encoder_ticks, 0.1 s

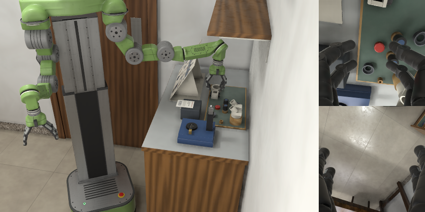R joints 14 -38 68 87 109 161 5, 372 -268 124, 0 0 -100, 0 100 0, 126, tips 18 -74 147, 18 74 147, -18 74 147, -18 -74 147. L joints 78 31 48 19 138 123 -53, 203 747 142, 0 -2 -100, 39 92 -2, 51, tips 18 33 147, 18 -33 146, -18 -33 147, -18 33 147. Torso joints 841. Base. Camera 1807 -93 1155, -80 24 -54, 30 95 -1
2207,1615,2825,3038,3286,3877,2103,126,18,-74,147,18,74,147,-18,74,147,-18,-74,147,2931,2404,2591,2268,3613,3450,1440,51,18,33,147,18,-33,146,-18,-33,147,-18,33,147,841,0,0,2048

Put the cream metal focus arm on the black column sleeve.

2206,1615,2824,3038,3286,3877,2103,126,18,-74,147,18,74,147,-18,74,147,-18,-74,147,2980,2458,2495,2260,3663,3359,1382,51,18,33,146,18,-33,146,-18,-33,147,-18,34,146,841,0,0,2048
